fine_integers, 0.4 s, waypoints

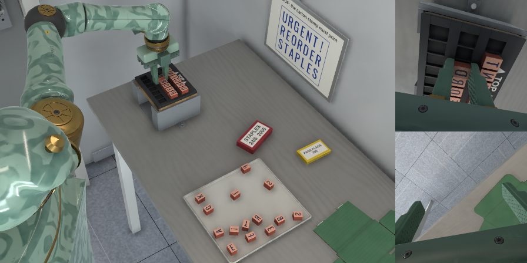R 467 -227 263, 0 0 -100, 0 100 0, 110. L 238 688 106, 1 0 -100, 84 55 1, 21. Base. Camera 365 -373 1066, -1 66 -75, 100 2 0
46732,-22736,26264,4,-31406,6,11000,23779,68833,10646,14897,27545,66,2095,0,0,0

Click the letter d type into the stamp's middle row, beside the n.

46740,-22745,26237,3,-31407,2,11000,23750,68853,11093,14895,27545,68,0,0,2,1
